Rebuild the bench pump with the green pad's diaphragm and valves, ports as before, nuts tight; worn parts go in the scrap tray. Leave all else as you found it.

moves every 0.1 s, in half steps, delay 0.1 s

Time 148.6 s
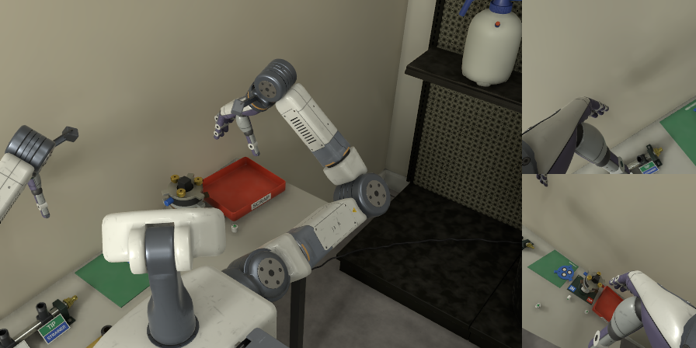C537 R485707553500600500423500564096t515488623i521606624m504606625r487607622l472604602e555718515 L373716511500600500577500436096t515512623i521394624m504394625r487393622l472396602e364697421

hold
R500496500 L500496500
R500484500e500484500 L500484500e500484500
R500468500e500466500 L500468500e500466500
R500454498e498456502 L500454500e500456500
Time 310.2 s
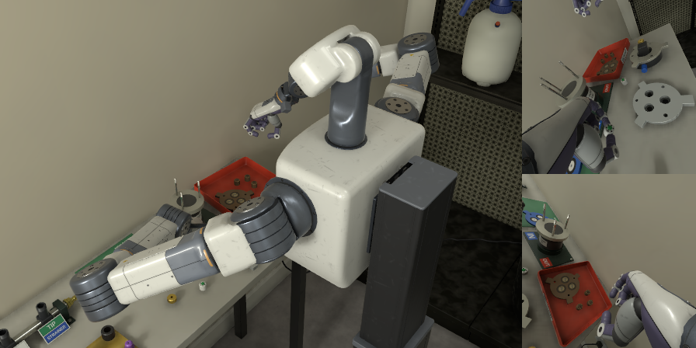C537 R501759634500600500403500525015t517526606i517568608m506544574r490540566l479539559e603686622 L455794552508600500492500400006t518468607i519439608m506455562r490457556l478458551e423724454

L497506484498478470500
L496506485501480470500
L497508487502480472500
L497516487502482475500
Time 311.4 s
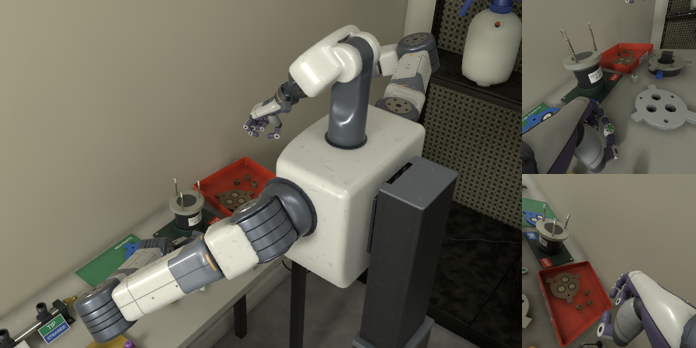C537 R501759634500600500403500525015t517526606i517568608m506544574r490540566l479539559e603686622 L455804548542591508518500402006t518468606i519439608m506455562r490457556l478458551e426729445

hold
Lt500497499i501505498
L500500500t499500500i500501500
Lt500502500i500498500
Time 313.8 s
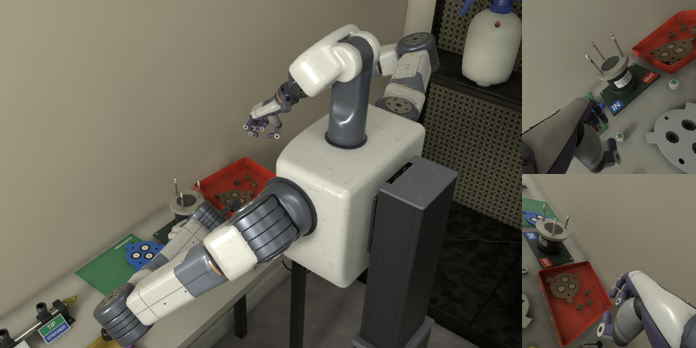C537 R501759634500600500403500525015t517526606i517568608m506544574r490540566l479539559e603686622 L454791547502600503569500427017t517475606i517431608m506456574r490460566l478461560e432739451

L500530500
L500520500
L500506500
hold
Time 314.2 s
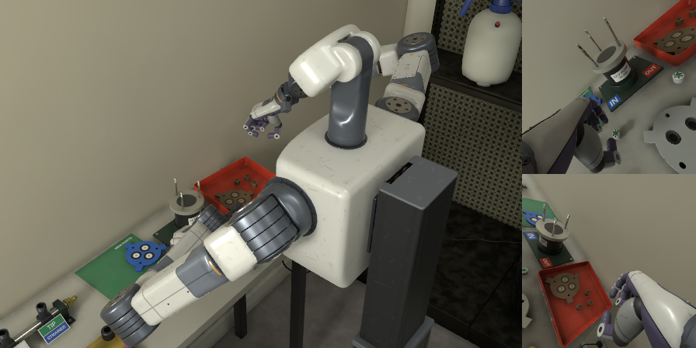C537 R500759634500600500403500525015t517526606i517568608m506544574r490540566l479539559e603686622 L454796547500600500571500430017t517475606i517431608m506456574r490460566l478461560e435743454

hold
L500500500
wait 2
L497516500
L497532500
L497536500
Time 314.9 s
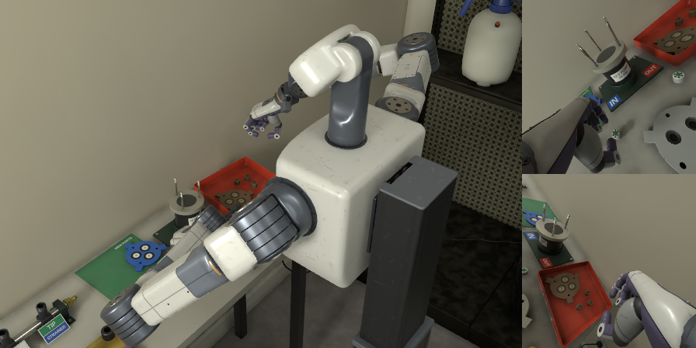C537 R501759634500600500403500525015t517526606i517568608m506544574r490540566l479539559e603686622 L454797547500600500571500430017t517475606i517431608m506456574r490460566l478461560e435743454

L500530500
L500518500
hold
hold
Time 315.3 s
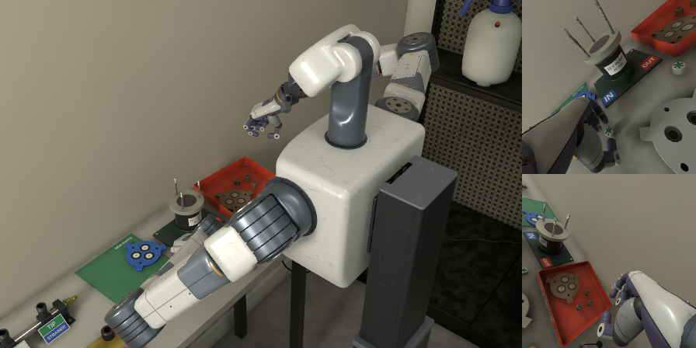C537 R501759634500600500403500525015t517526606i517568608m506544574r490540566l479539559e603686622 L453803547500600500571500430017t517475606i517431608m506456574r490460566l478461560e437745453

hold
Lt501495500i501505500
hold
Li501505500
Lt500498500i500505500
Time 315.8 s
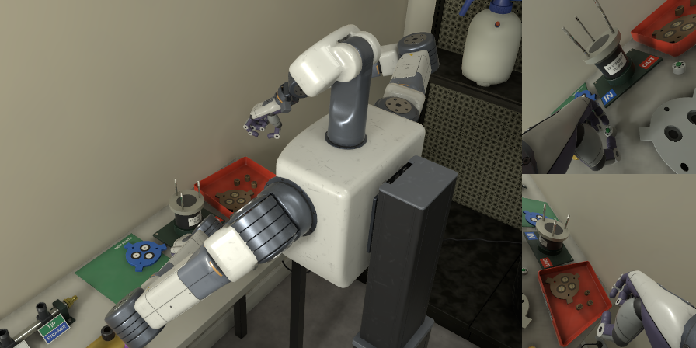C537 R501759634500600500403500525015t517526606i517568608m506544574r490540566l479539559e603686622 L453803547500600500571500430011t518471606i518435608m506456574r490460566l478461560e437745453

Li500505500
Lt500498500i501505500
Lt500501499i500501499
Lt500494497i501507496m500500499r500500499l500500499
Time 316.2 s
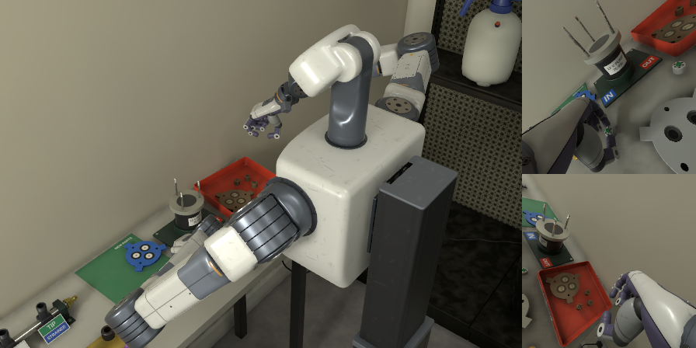C537 R501759634500600500403500525015t517526606i517568608m506544574r490540566l479539559e603686622 L453803547500600500571500430007t518470607i518440609m506456574r490460566l478461560e437745453

Lt501486493i502513491m500500497r500500497l501500497
Lt502481491i504517490
Lm500500497r500500497l501499497
Lt502481490i504519489m500500497r500500497l501499497
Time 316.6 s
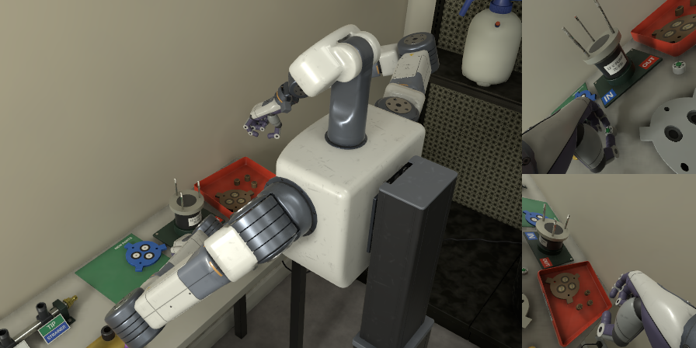C537 R501759634500600500403500525015t517526606i517568608m506544574r490540566l479539559e603686622 L453803547500600500571500430005t518468606i518440608m506456571r490460563l479461557e437745453

Li504519488m500500497
Lm500500497r500500497l500500498
hold
L500494500m500500497r500499497l500500498e493494504
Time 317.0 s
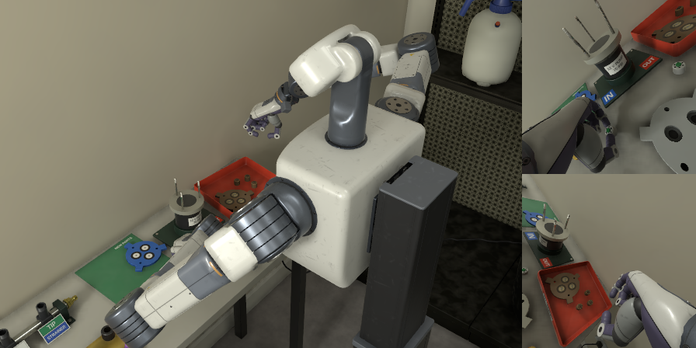C537 R501759634500600500403500525015t517526606i517568608m506544574r490540566l479539559e603686622 L453803547500600500571500430005t518468606i518440608m506456568r490460560l479460554e437745453

L500478500e491490505
L508464504t502481489m500500497l500499498e494492508
L524458503e497496515
L548462507500498500500m500499498r499499499l500499499
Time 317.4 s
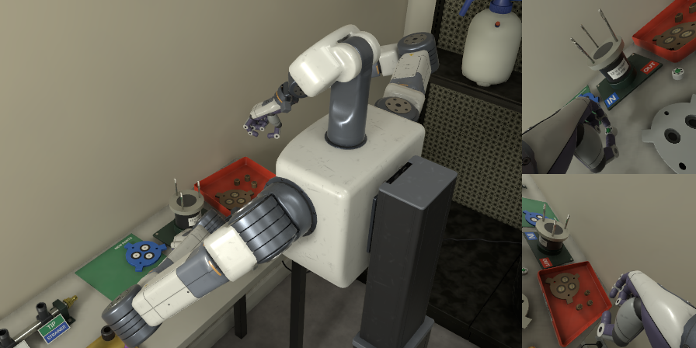C537 R500759634500600500403500525015t517526606i517568608m506544574r490540566l479539559e603686622 L455798547500600500571500430005t518468607i518440608m506456564r490459557l479460552e435743454

L569470510
L585478514
L594486515i504520487r500498499l500499499
L593494513500498500500e544532558
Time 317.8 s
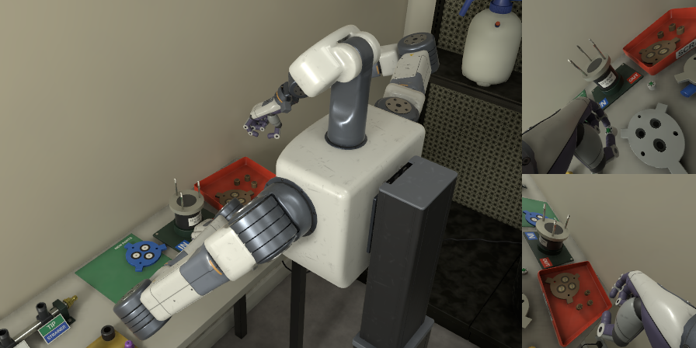C537 R501759634500600500403500525015t517526606i517568608m506544574r490540566l479539559e603686622 L470792550500600500572500430005t518468607i518440608m506455563r490458557l478459551e439747461

L580506511
L557518509
L534530506
L513534502
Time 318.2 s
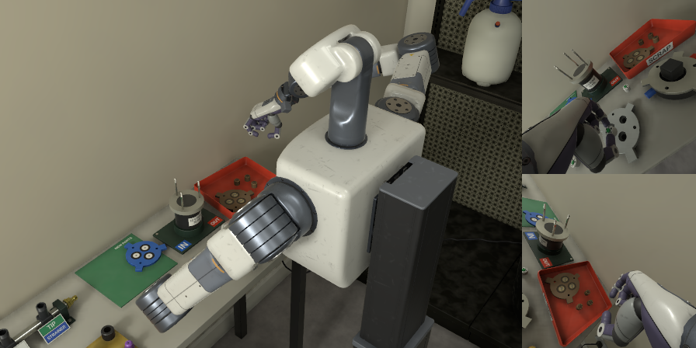C537 R501759634500600500403500525015t517526606i517568608m506544574r490540566l479539559e603686622 L485794552500600500572500431005t518468607i518440609m506455563r490457556l478458550e448754471

L506530500
L500520500
hold
hold
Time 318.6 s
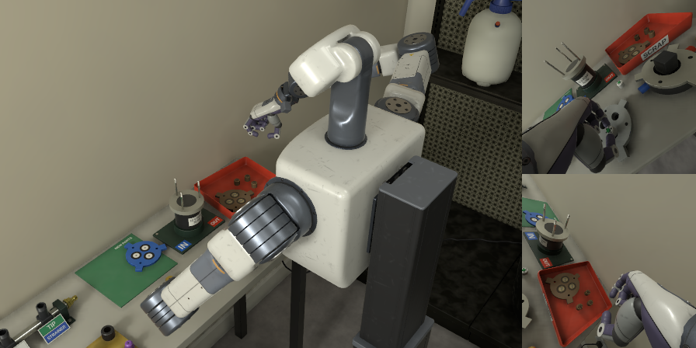C537 R501759634500600500403500525015t517526606i517568608m506544574r490540566l479539559e603686622 L486799552500600500572500431005t518468607i518440609m506455563r490457556l478458550e450756471

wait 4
L499502498
L497502497
L497504497
L499506498
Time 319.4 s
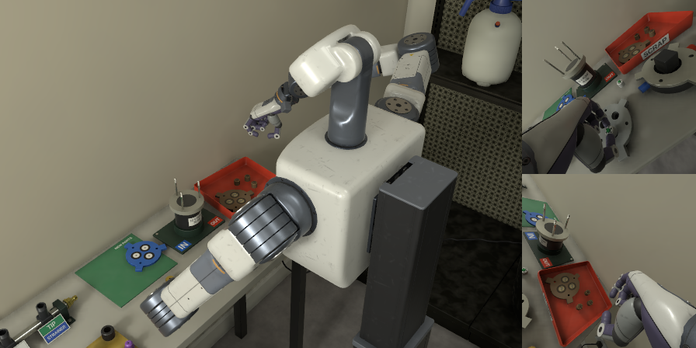C537 R501759634500600500403500525015t517526606i517568608m506544574r490540566l479539559e603686622 L486799552500600500572500431005t518468607i518440609m506455563r490457556l478458550e450756470

L500508500
L500510500
L500510500497500503500
L500514500495500504500e502500512
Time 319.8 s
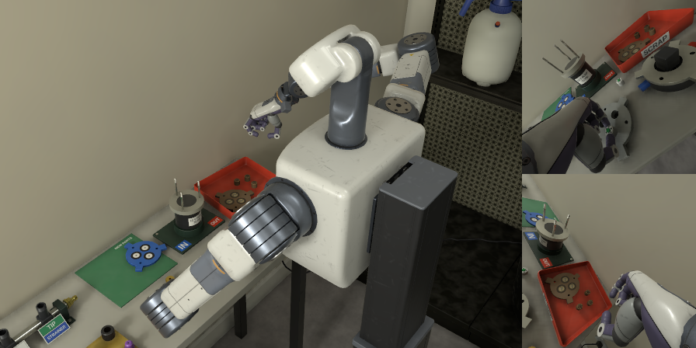C537 R501759634500600500403500525015t517526606i517568608m506544574r490540566l479539559e603686622 L486801552500600500572500431005t518468607i518440609m506455563r490457556l478458550e450756470

L500518500494500505500e503500513
L500522500494500505500e506502510
L500524500492500506500
L500526497492500506500
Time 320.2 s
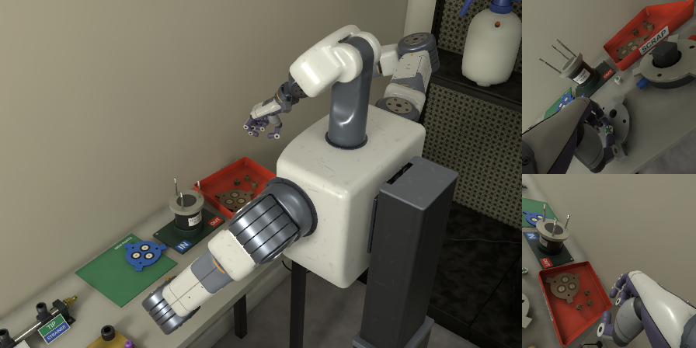C537 R501759634500600500403500525015t517526606i517568608m506544574r490540566l479539559e603686622 L486802552497600497572500431005t518468606i518440608m506455563r490457556l478458550e451756472

L499526496
hold
L499518496499500496500
L498510494502500493500
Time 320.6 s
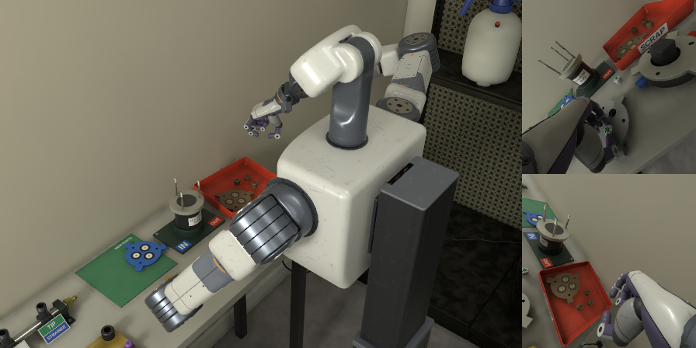C537 R501759634500600500403500525015t517526606i517568608m506544574r490540566l479539559e603686622 L486803552494600496572502431006t517468606i518440607m506455563r490457556l478458550e452756474

L499504496502500493500
L499500496500500494500
R500498500 L500500497500500497500
L499500498
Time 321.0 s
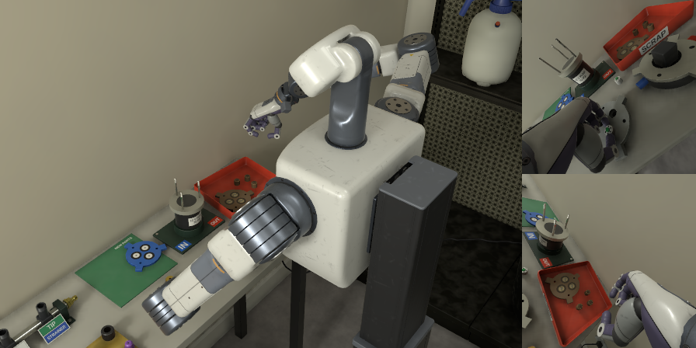C537 R501759634500600500403500525015t517526606i517568608m506544574r490540566l479539559e603686622 L486803552498600498572500431005t517468607i518440608m506455563r490457556l478458550e451756471

Lt502485492i503516491m500500499
Lt501490494i502512493r500500499
Lt501494497i501508497
L500500500t500498499i500503499
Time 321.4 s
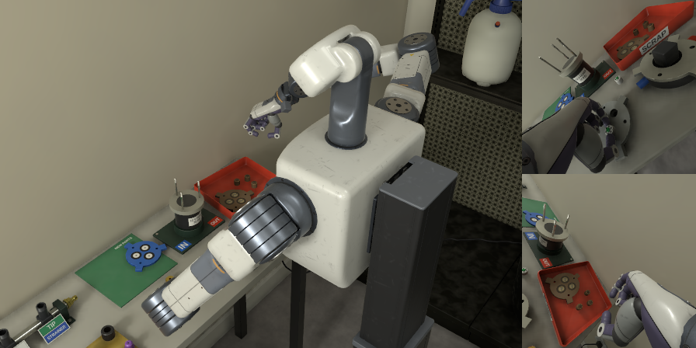C537 R501759634500600500403500525015t517526606i517568608m506544574r490540566l479539559e603686622 L486802551498600498572500431005t518468607i519440608m506455562r490457556l478458550e451756471

L500498500t500501500i500499500m500500501r500500501
Lt500504500i500497499
L500496500t500506501i500496499
L500486500t499508501i499492499m500501505r500500503l501502502
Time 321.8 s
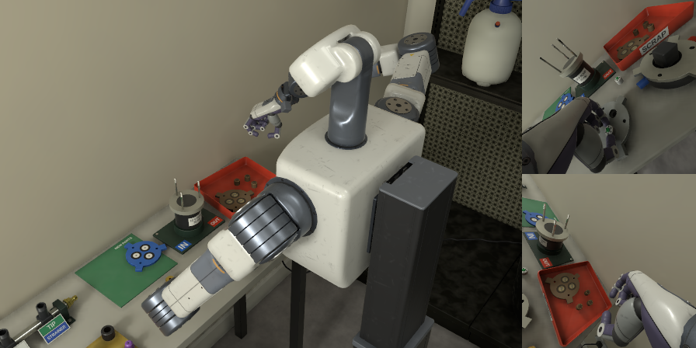C537 R501759634500600500403500525015t517526606i517568608m506544574r490540566l479539559e603686622 L486802551498600498572500431008t518470607i518438608m506455563r490457556l478458550e451756471

L500474500t499504500i499494500m500500506r500503506l501502505
L499464498m500500506r500501504l500501504
L495458494500502500500t500499499m500500506r500503504l500501506e483486504
L479460481502506499500m500501505r500502503
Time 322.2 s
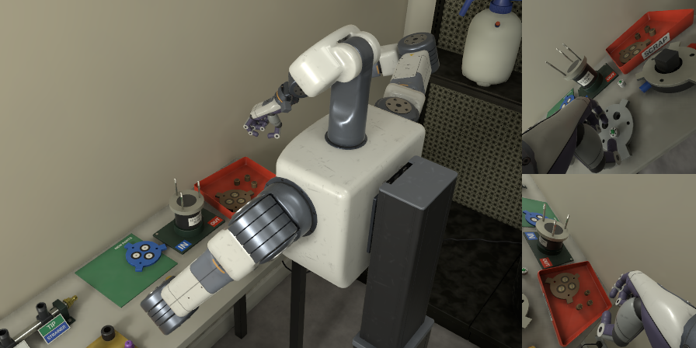C537 R501759634500600500403500525015t517526606i517568608m506544574r490540566l479539559e603686622 L486797551498600498572500431018t517476607i517431608m506455569r490459561l478460554e450755471

L460466466502512499500r500502503l501501504
L443478449500518500500m500500502r500500502
L433488436502520499500e438446403
L429494432500522497500r500499501
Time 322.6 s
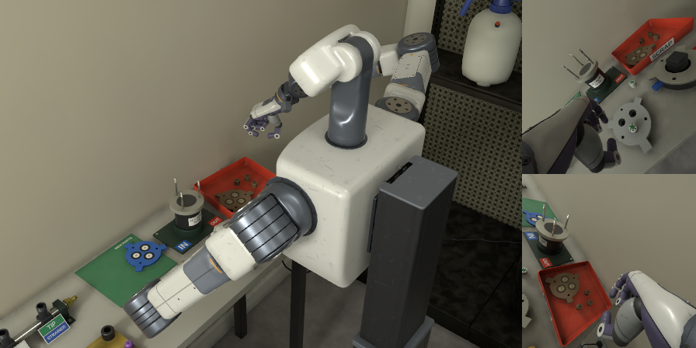C537 R501759635500600500403500525015t517526606i517568608m506544574r490540566l479539559e603686622 L478790544499600499566500425017t517476607i517431608m506456574r490461564l479461559e441749462

L429500435500522497500r500499501
L441514445502518499500
L455524457502514499500
L472530474500508500500
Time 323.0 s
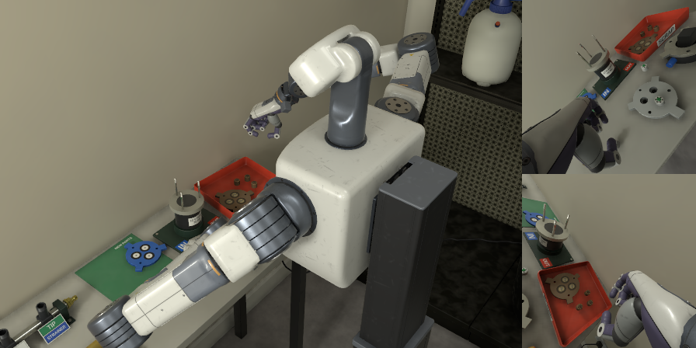C537 R500759634500600500403500525015t517526606i517568608m506544574r490540566l479539559e603686622 L464790531500600500554500416017t517475606i517431608m506456574r490460566l479461559e432736440

L489528491500504500500
L499518498
hold
hold
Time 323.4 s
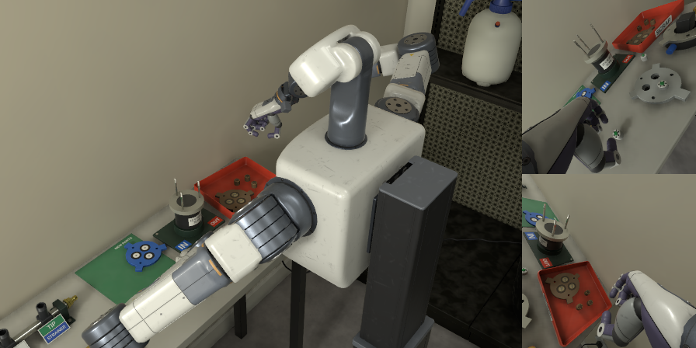C537 R501759634500600500403500525015t517526606i517568608m506544574r490540566l479539559e603686622 L460796527500600500550500414017t517475606i517431608m506456574r490460566l479461560e432734434

hold
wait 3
L498516501e500500506
L498534501
L498536501
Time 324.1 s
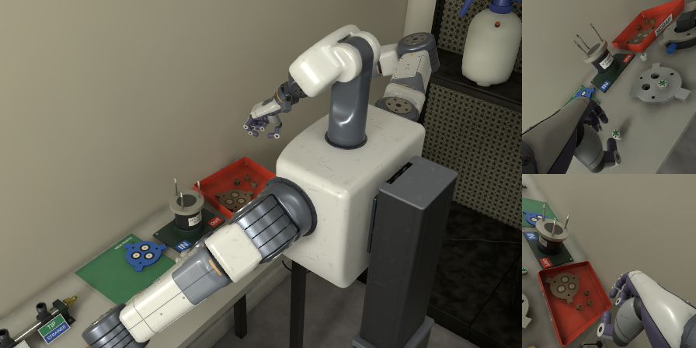C537 R501759634500600500403500525015t517526606i517568608m506544574r490540566l479539559e603686622 L460797527500600500550500414017t517475606i517431608m506456574r490460566l479461560e432734434

L500530500
L500518500
hold
hold
